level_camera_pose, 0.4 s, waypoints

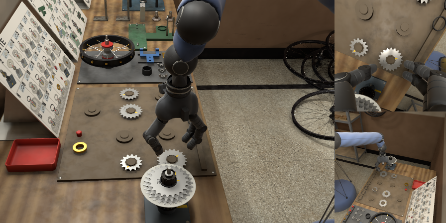R 47 657 688, 0 100 -1, 90 0 44, 65, tips 0 -45 171, 15 43 173, -15 43 173. Base. Camera 728, 3 62 79, 100 -4 0
R512664422500600499590500544065t500500500i500500500m500500500 B500500500

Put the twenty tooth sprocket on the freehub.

R512676423499600500589501545066m500499500
